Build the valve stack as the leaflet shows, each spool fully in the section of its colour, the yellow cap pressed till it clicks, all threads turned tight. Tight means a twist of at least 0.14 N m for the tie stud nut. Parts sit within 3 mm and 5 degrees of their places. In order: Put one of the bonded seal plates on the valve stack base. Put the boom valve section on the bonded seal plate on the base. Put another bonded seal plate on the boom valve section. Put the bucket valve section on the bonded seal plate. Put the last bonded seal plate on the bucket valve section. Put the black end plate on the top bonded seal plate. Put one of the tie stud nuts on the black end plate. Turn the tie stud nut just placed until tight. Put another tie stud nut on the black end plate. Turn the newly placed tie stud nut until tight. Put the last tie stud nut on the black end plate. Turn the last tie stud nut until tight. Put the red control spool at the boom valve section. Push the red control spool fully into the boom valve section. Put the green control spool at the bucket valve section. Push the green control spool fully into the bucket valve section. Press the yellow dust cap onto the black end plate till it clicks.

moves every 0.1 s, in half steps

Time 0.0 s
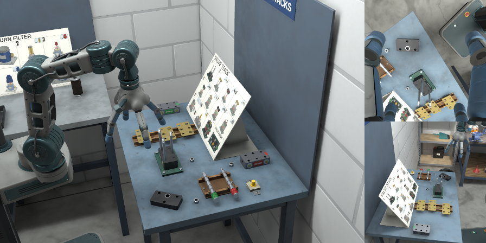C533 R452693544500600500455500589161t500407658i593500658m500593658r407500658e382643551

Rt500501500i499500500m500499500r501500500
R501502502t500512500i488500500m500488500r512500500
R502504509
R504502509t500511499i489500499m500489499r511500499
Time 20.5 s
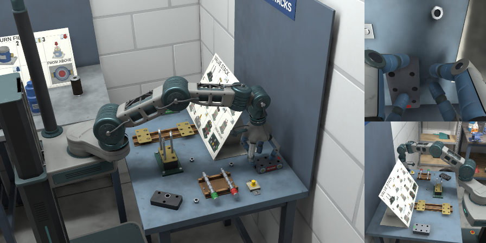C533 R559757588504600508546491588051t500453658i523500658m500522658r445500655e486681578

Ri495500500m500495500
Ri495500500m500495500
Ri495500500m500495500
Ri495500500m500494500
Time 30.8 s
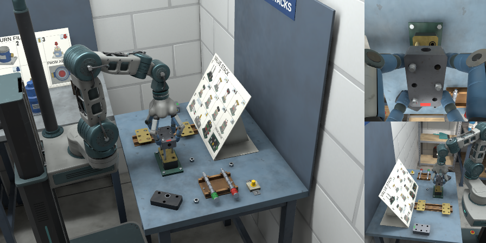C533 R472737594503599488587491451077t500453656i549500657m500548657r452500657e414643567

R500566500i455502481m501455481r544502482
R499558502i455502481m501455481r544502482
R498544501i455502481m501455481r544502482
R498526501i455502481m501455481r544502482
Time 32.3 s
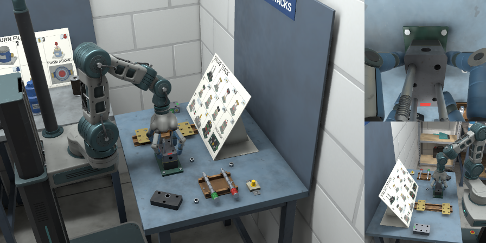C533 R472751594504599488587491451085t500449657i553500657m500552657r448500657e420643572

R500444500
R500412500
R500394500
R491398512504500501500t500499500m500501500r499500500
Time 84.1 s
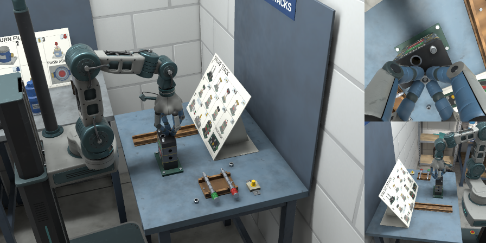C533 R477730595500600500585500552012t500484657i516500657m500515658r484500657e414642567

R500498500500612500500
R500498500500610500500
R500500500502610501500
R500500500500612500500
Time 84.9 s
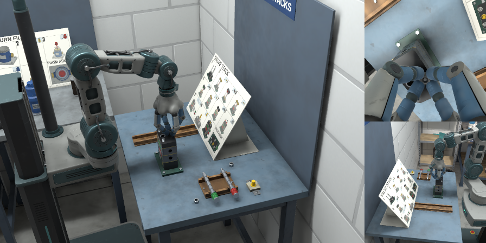C533 R477730595500600500539500408012t500484657i515500657m500515658r484500657e414642568

R500498500500612500500
R500498500500612500500
R500500500500612500500i478500487m499476486e502500494
R500500500500610500500m499476486
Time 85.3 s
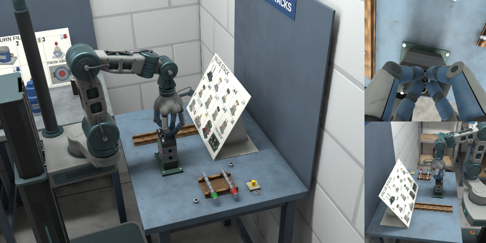C533 R477730595499600500460500408012t500484657i515500657m500515658r484500657e414642567

R500498500501604498500t500511495i483500491m499482490r515500492
R502500501500572500500t500504498i494500497m500494497r505500497
R500498500500534500500t500499500i501500500m500501500r499500500
R500500500500496500500t500497500i503500500m500503500r497500500
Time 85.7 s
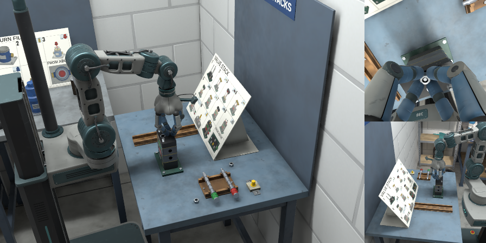C533 R477730595500600500419500441015t500483657i517500657m500517658r483500657e414642567

R500500500500468500500t500495500i505500500m500505500r495500500
R500500500500434500500t500494500i506500500m500507499r494500500
R500500500500408500500t500496500m500505499r496500500
R500500500500394500500i502500500m500502500
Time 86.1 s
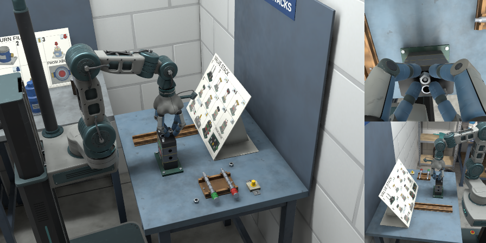C533 R477730595500600500451500413027t500477657i522500657m500523657r477500657e414642567

R500500500500392500500
R500500500500392500500
R500500500500392500500
R500500500500392500500
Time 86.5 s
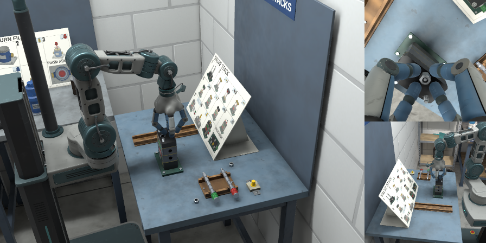C533 R477730595500600500527500404028t500477657i523500657m500523658r477500657e414642567

R500500500500392500500
R500500500500392500500
R500500500500392500500
R500500500500390500500
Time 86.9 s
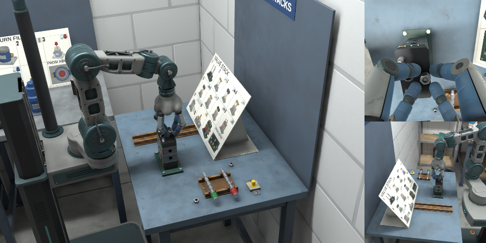C533 R477730595500600500582500443027t500477657i523500657m500523658r477500657e414642567

R500500500500390500500
R500500500500392500500
R500500500498392499500
R500500500498392499500
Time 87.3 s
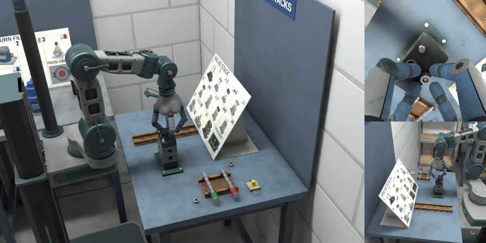C533 R477730595500600500598500519027t500477657i523500657m500523658r477500657e414642567

R499500502500392500500
R500500500500392500500
R500498500500392500500
R500498500498392499500
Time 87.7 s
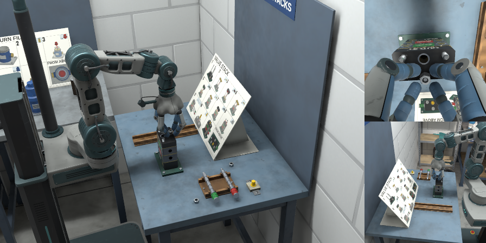C533 R477730595500600500547500588027t500477657i523500657m500523658r477500657e414642567

R500500500498392499500
R500500500500392500500
R500500500500392500500
R500500500500392500500
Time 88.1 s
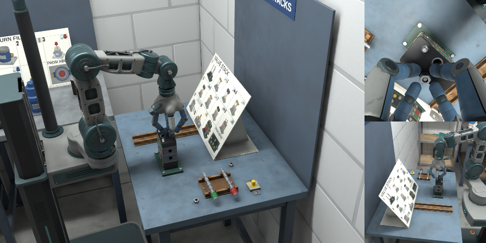C533 R477730595500600500471500596027t500477657i523500657m500523658r477500657e414642567

R499500502500390500500t500504500i495500500m500494500r505500500
R502500501500390500500
R500500500500398500500t500505500i495500500m500494500
R500500500500436500500t500505500i495500500m500494500r505500500
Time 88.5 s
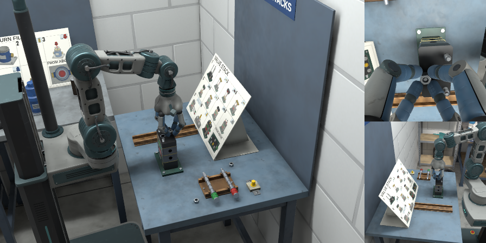C533 R477730595500600500412499547019t500481657i519500658m500518658r481500657e414642567

Rt500505500i495500500m500499499r505500500
Rt500499500i499500500r505500500
R500500500501500498500t500505497i491500495m500489495r507500496
Rt500511494i483500490m500480490r515500491
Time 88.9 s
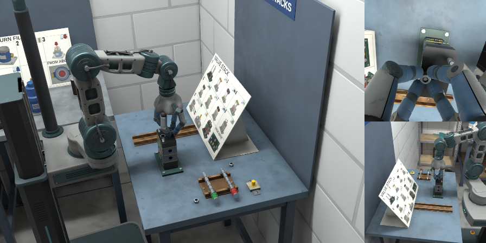C533 R477730595500600500407500538015t500483657i517500658m500517658r484500658e414642567

Rm500482491r515500491
R500500500500508500500
R500500500500546500500
R500500500500586500500
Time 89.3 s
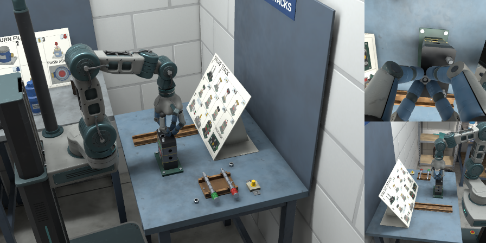C533 R477730595500600500413500550013t500484657i516500657m500515657r484500657e414642567

R500500500499606502500i483500491m500482491r516500491
R500500500499610502500t500512494i481500490m500480490r518500490
R500500500500610500500t500513493i479500488m500478488r520500488
R500500500500610500500t500514493i478500487m500477487r521500487
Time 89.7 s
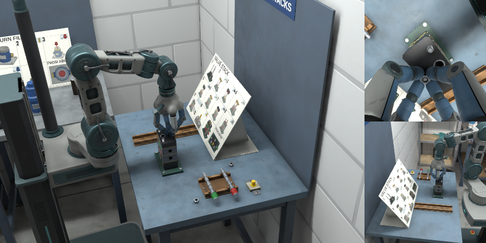C533 R477730595500600500474500596012t500484657i516500657m500515658r484500657e414642568

R500500500500610500500e503500495
R500500500500610500500
R500498500500610500500
R500500500499610502500
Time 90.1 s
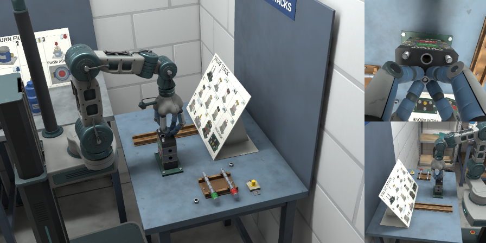C533 R477730595500600500551500586012t500484657i516500657m500515658r484500657e414642567

R500500500500610500500
R500500500501612498500
R500500500500612500500
R500500500502610501500
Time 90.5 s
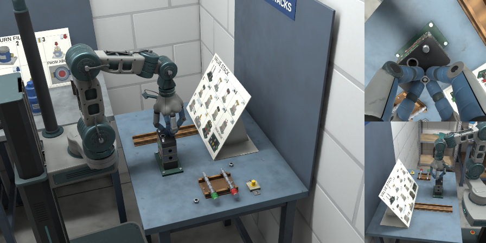C533 R477730595500600500597500523012t500484657i516500657m500515658r485500657e414642567

R500500500502610501500
R500500500500610500500
R499500502500610500500
R499500502500610500500
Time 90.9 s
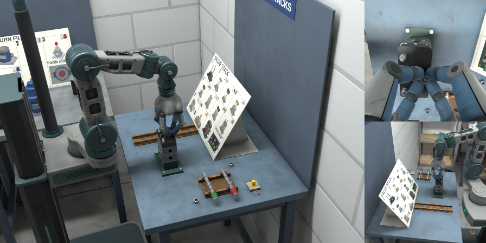C533 R477730595500600500584500446012t500484657i516500657m500515658r484500657e414642567

R500500500500610500500
R499500502500610500500
R499500502500612500500e502500494
R500500500500610500500
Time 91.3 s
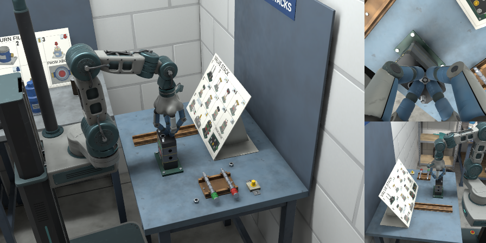C533 R477730595500600499519499402012t500484657i516500657m500515658r484500657e414642567

R500500500501610498500
R501500502502610501500
R500498500502610499500
R500500500500604500500t500510495i483500491m500483491r516500491
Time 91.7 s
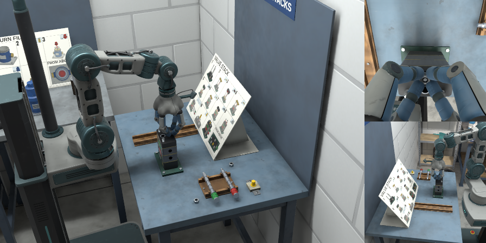C533 R477730595500600500443500418012t500484657i516500657m500515658r484500657e414643567

R501498502500572500500t500504498i494500497m500494497r506500497
R502498501500534500500t500499500i501500500m500501500r499500500
R500498500500498500500t500497500i503500500m500503500r497500500
R500500500500468500500t500495500i505500500m500505500r495500500
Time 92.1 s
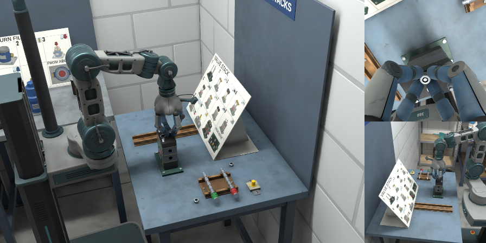C533 R477730595500600500421500439017t500482657i518500658m500518658r482500657e414642567

R500500500500434500500t500494500i506500499m500507499r494500500
R500500500500408500500t500496500m500505499r496500500
R500500500500396500500i502500500
R500500500500394500500
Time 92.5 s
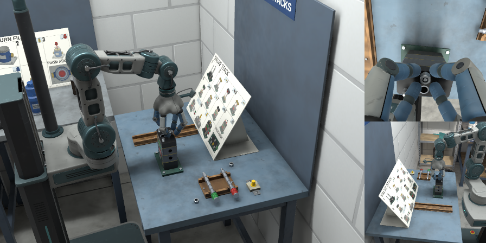C533 R477730595500600500459500409027t500477657i523500657m500523657r477500657e414642567

R500500500500392500500
R500500500500392500500m500499500
R500500500500392500500
R500500500500394500500
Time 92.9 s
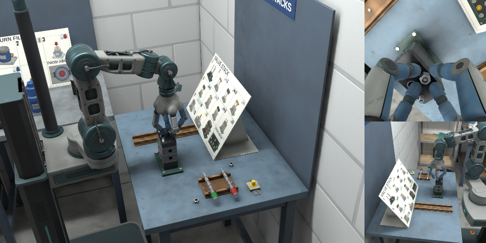C533 R477730595500600500544500410027t500477657i523500657m500523657r477500657e414642567

R500500500500394500500
R500500500500392500500
R500500500500392500500
R500500500500392500500
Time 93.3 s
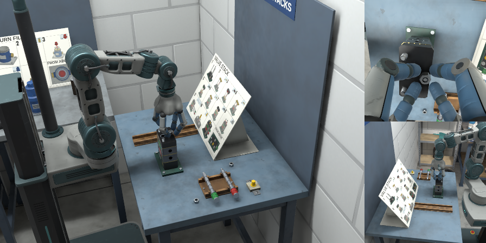C533 R477730595500600500591500459027t500477657i523500657m500523657r477500657e414642567

R500500500500394500500
R500500500500394500500
R500500500498392499500
R500500500498392499500
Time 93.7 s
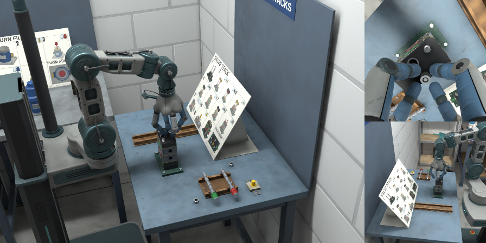C533 R477730595500600500590500544027t500477657i523500657m500523657r477500657e414642567

R499500502500394500500
R500500500500394500500
R500500500500392500500
R500500500498392499500
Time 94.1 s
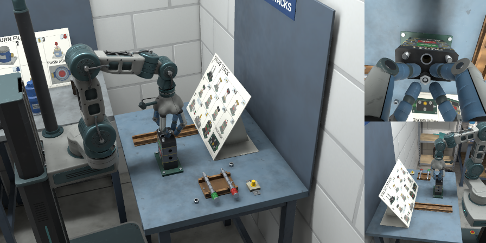C533 R477730595500600500533500594027t500477657i523500657m500523657r477500657e414642567

R500500500498394499500
R500500500500394500500
R500498500500392500500
R500498500500392500500t500504500i495500500m500496500r504500500
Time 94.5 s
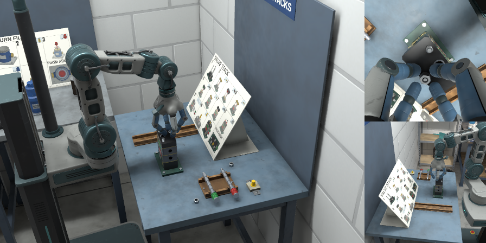C533 R477730595500600500457500590027t500477657i523500657m500523657r477500657e414642567

R499500502500392500500
R500500500500400500500t500504500i495500500m500496500r504500500
R500500500500436500500t500504500i495500500m500496500r504500500
Rt500504500i495500500m500496500r504500500
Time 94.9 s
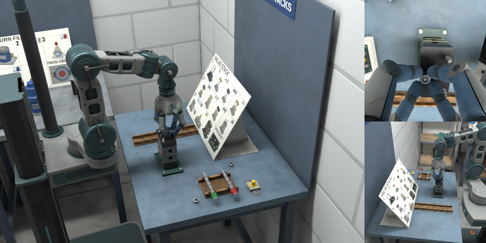C533 R477730595500600500411500545018t500481657i518500657m500518657r482500657e414642567

Rt500499500i498500500m500496500r504500500
Rt500502499i496500498m500497498r504500498
R500500500500508500500t500508496i487500493m500489494r512500494
R502502501500544500500t500514493i479500488m500481489r519500489
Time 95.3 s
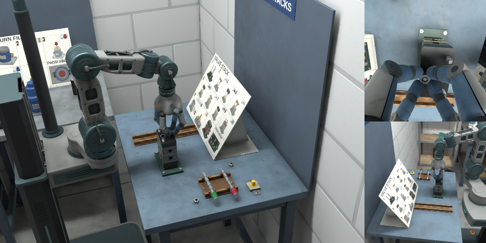C533 R477730595500600500411500545015t500483657i516500657m500516657r484500657e414642567

R502500501500582500500t500514493i478500487m500479488r521500488
R500500500500604500500t500513493
R500500500500608500500r520500488
R500500500500608500500
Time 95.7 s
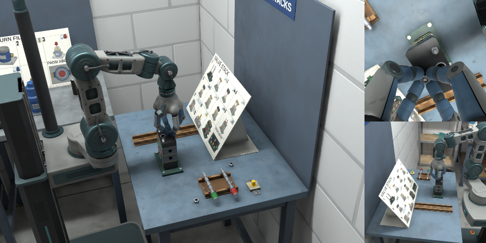C533 R477730595500600500459500591013t500484656i515500657m500516656r484500657e414643568

R500500500500608500500
R500500500500608500500e503500495
R500500500500608500500
R500498500500608500500
